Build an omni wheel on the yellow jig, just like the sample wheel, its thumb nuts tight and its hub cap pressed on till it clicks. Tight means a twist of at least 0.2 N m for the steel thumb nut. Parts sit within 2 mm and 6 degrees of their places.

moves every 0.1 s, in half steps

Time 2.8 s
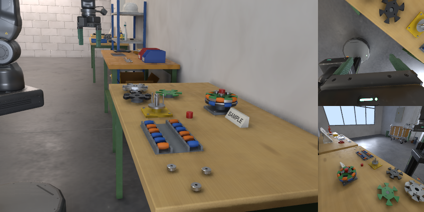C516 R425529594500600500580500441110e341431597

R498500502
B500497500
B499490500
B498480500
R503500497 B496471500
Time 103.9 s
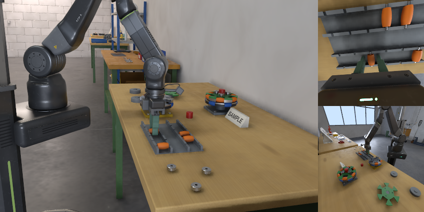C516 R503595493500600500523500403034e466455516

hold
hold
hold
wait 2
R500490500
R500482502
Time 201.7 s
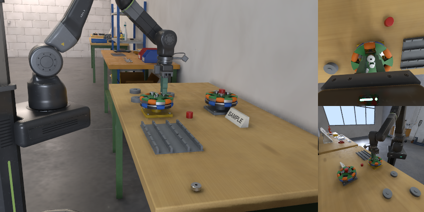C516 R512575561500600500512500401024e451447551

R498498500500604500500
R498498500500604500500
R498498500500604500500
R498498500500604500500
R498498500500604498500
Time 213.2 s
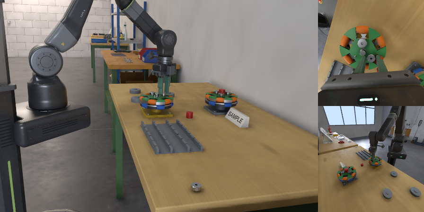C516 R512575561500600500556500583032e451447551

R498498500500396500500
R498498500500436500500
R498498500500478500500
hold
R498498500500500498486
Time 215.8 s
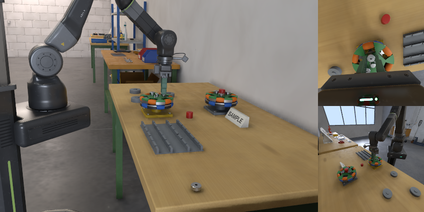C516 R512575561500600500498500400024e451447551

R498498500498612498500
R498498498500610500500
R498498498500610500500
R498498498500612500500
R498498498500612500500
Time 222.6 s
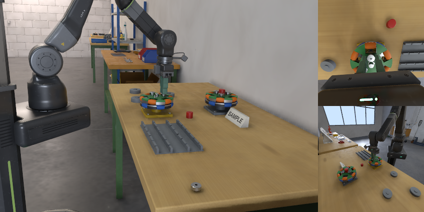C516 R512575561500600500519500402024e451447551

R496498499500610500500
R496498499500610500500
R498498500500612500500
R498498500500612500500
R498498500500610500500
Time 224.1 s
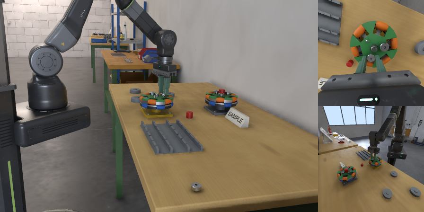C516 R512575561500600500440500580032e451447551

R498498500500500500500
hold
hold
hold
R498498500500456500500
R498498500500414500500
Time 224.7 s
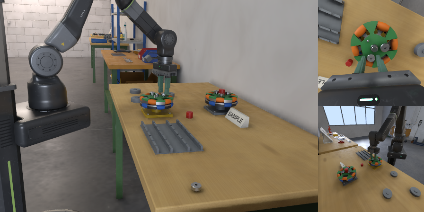C516 R512575561500600500431500572032e451447551

R496500499500398500500
R496500499500396500500
R498498500500396500500
R498498500500398500500
R498498502500398500500
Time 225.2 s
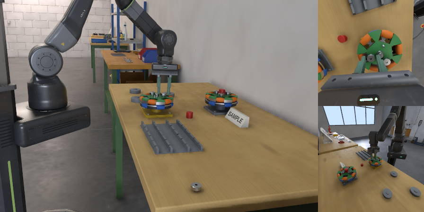C516 R512575561500600500401500484032e451447551

R498498502500396500500
R498498500500396500500
R498498498500396500500
R496498499500396500500
R496498499500398500500
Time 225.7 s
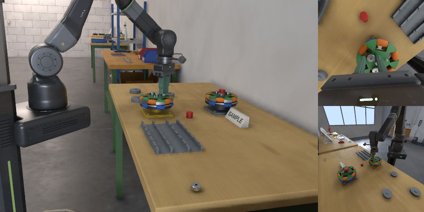C516 R512575561500600500459500409032e451447551

R498498500500398500500
R498498500500396500500
R498500500500396502500
R498500500500396502500
R498498500500398500500
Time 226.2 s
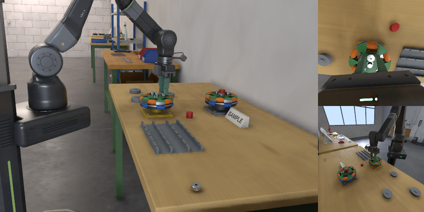C516 R512575561500600500552500415032e451448551

R496498499500398500500
R496498499500396500500
R498498500500396500500
R498498500500396500500
R498498500500396500500
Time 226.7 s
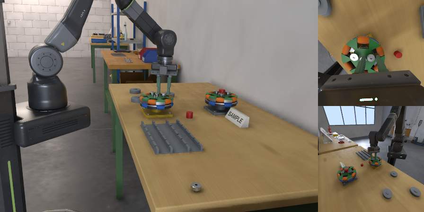C516 R512575561500600500600500495032e451447551

R498498500500398500500
R498498500500398500500
R498498500500396500500
R498498500500396500500
R498498500502398500500
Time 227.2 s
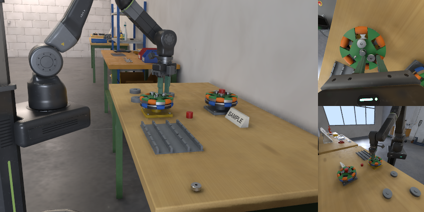C516 R512575561500600499560501580032e451447551

R498500500502404500500
R498500500500440500500
hold
R496498501500496498500
R496498499500500498486
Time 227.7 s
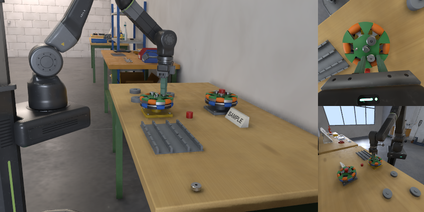C516 R512575561500600500518500598032e451447551

hold
R498498500
hold
R498498500500506500500
R498498500500542500493
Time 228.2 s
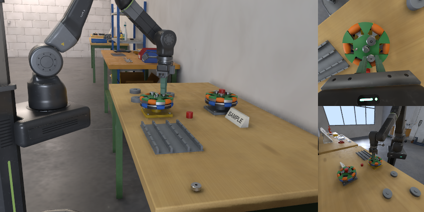C516 R512575561500600500520500598024e451447551

R498498500500580500504
R498498500500598500500
R498498500500602500500
R498498500500602500500
R498498500500600500500
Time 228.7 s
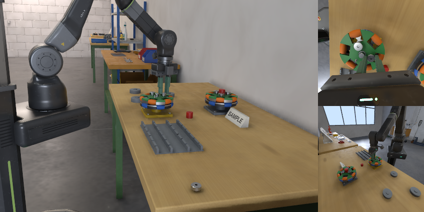C516 R512575561500600500588500548023e451447551

R498498500500600498500
R498498500500602498500
R496498499500602500500
R496498499500602500500
R496498499500600500500
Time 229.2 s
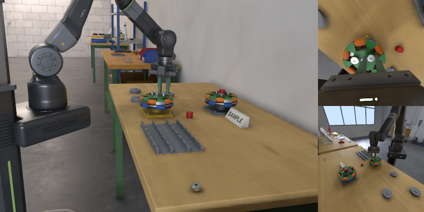C516 R512575561501600500590500456024e451447551

R496498499500600500500
R496498499500602500500
R498498500500594500515
R498498500500558500508
R498498500500522500500
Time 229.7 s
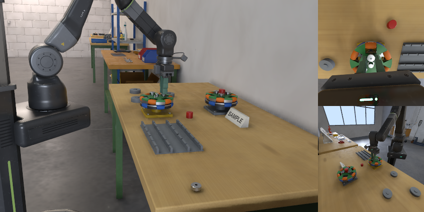C516 R512575561500600500530499405031e451447551

hold
hold
hold
hold
hold
R498498500500456500500
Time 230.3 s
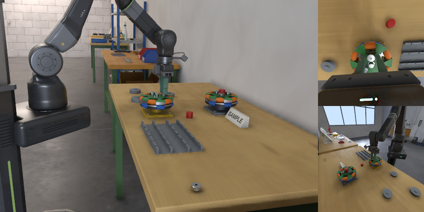C516 R512575561500600500528499404032e451447551

R498498500500412500500
R496498499500396500500
R496500499500404500500
R498506500500440500500
R498510500
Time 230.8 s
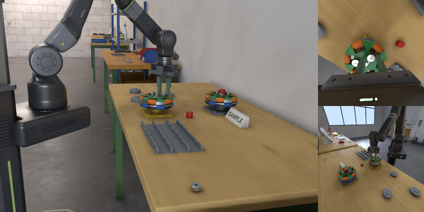C516 R512575561500600500587500451032e451448552

R498508500
R496502499500500500500
hold
R498498500500500500483
hold
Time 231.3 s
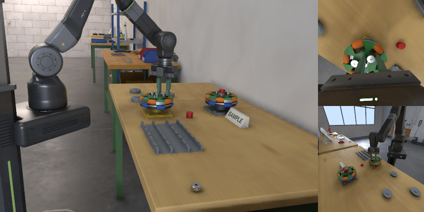C516 R512577561500600500588500452032e452448552

hold
hold
hold
hold
R498498500500506500500
R498498500500534500500
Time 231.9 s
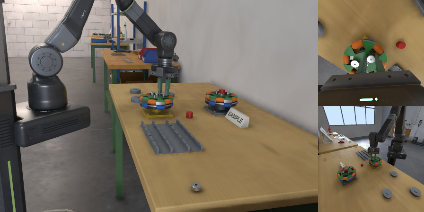C516 R512577561500600500585500448023e452448552

R498498500500564500500
R498498500500578500500
R498498500500582498500
R498498500500582498500
R498498500500576500500
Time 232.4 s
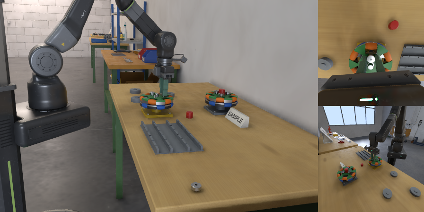C516 R512577561500600500529500404023e452448552

R498498500500548500500
hold
hold
R498498500500504500500
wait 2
R498498500500502500514
R498498500500502500508
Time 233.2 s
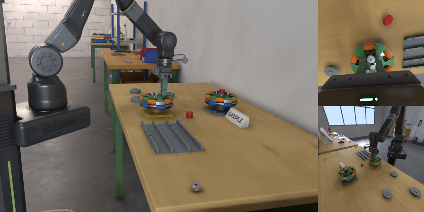C516 R512577561500600500516500401024e452448552

hold
hold
R496498499
hold
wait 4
R498490500
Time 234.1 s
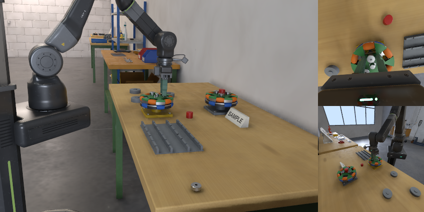C516 R512576561500600500515500401032e452448552

R498482500
R498476500
R499474496500498498513
R501472478500494498500
R502474453500488500500
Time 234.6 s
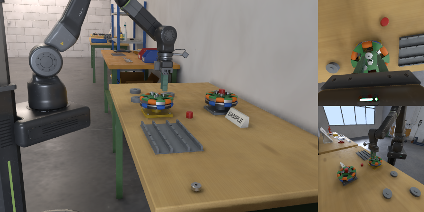C516 R512570558500600500518500402044e448445549

R507480424500480500500
R509490402500474500500
R511496394500472500500
R512500392498470500500
R512502392498470500500
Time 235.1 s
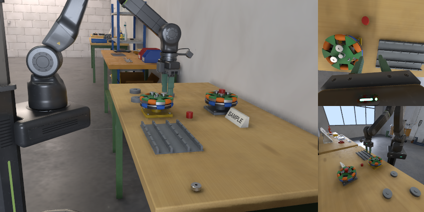C516 R516568531500600500543500409045e450444537

R510504392500470500500
R510506392500468500500
R512508392498468500500
R512508392498468500500
R512510392498466500500
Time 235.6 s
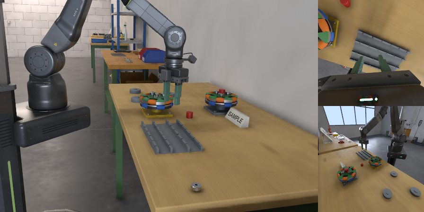C516 R519571501500600501567501426045e455447524

R512510392498466500500
R511510394498468500500
R511512394498468500500
R511512394498466500500
R513512394500466500500
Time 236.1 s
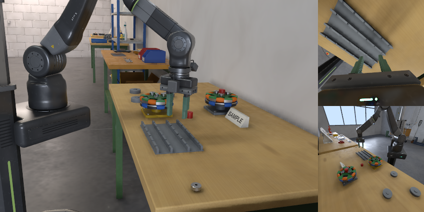C516 R522574472500600500587500451045e462453509

R513514394500468500500
R511516394498468498500
R511516394498468498500
R511516394498468500500
R511518394498468500500
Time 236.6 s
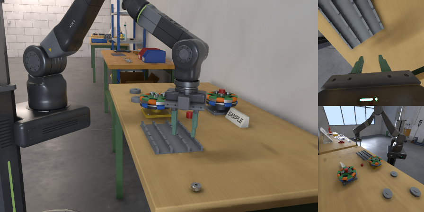C516 R525579442500600500598500480045e467464492

R513520396498468500500
R513520396500470500500
R512524398500472500500
R510526400498472500500
R509526414498476500500
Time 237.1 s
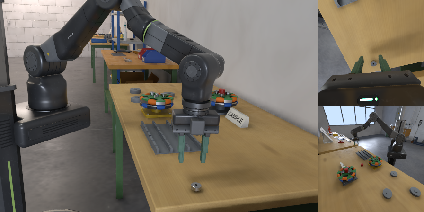C516 R528585414500600500600500507045e472480475

R507526430498480498500
R506524452498486498500
R502520472500490500500
R502512490
hold
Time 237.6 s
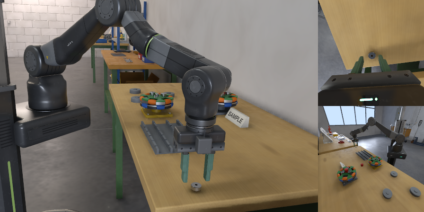C516 R530591404500600501598500518045e474491467

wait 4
R499498504
hold
R499498504
hold
hold
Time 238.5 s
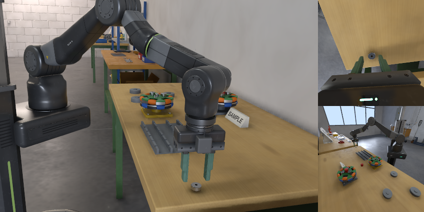C516 R530591405500600500598500517045e475491468

R502508502
R503516503
R503518503
R502514502
R500510502
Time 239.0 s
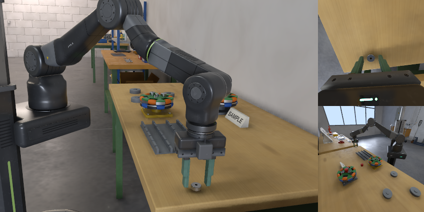C516 R530595405500600500598500517045e476494467

R500506502
hold
hold
R499498504498500500474
hold
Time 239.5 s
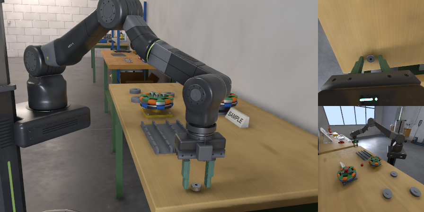C516 R531596405500600500598500517041e476494467

R500498502500500500500
hold
R498498502
hold
R498498502500500500494
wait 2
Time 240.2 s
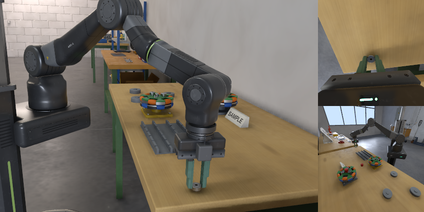C516 R530595405500600500598500517024e476494467

R500492502
R499484504
R497474516500496500500
R493468533500490500500
R489466561500482500500
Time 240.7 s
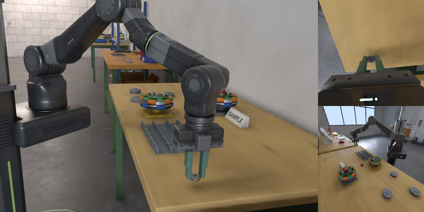C516 R529590410500600500597500522024e474489469

R484464582500476500500
R481466596500472500500
R480470602500470500500
R479472604500470500500
R478474602500470500500
